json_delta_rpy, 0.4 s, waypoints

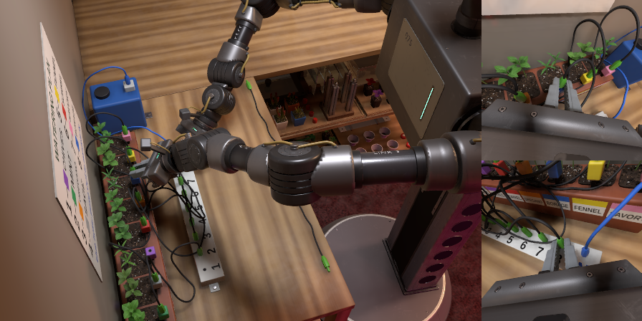R 663 -142 54, 63 49 -60, 62 -79 1, 11. L 770 -66 146, 72 -33 -61, -42 -91 0, 11. Camera 631 745 1196, -10 -60 -79, -99 17 -1

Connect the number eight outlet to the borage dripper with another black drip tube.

{"right": {"position": {"x": 0.3, "y": 0.0, "z": -29.1}, "rotation": {"roll": -1.5, "pitch": 2.6, "yaw": 0.1}, "grip": 0.00}, "left": {"position": {"x": 0.5, "y": -0.4, "z": -31.0}, "rotation": {"roll": 1.5, "pitch": 2.9, "yaw": -0.1}, "grip": 0.00}}
